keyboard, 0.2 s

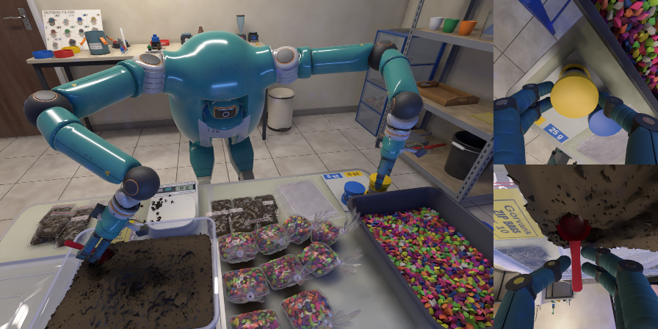R -378 509 396, -67 74 -13, 17 -2 -99, 12, tips 0 -15 144, 12 15 147, -12 15 146. L 410 488 634, 0 100 -1, -57 -1 -82, 53, tips 0 35 145, 12 -35 146, -12 -35 147. Base. Camera 576, 0 56 83, 100 1 0

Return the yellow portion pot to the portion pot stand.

R> d5 r5 w1 z4 thumb 0 -2 0 index 0 1 0 middle 0 2 0 L> f10 x15 middle 0 -1 0
